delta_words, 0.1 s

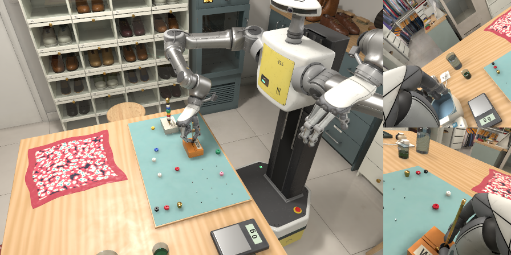R 0 825 952, 21 94 -27, -79 0 -61, 1, tips 18 39 123, 19 64 124, 7 48 69, -11 46 62. L 329 473 583, 0 100 0, 92 0 40, 104, tips 9 10 133, 25 -112 135, 6 -113 135, -11 -113 131. Base. Camera 888, 0 62 78, 100 1 0

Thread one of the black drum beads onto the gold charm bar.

R right 0 open 4t499495500i499504500m500499504r500499503 L right 0 B500500500
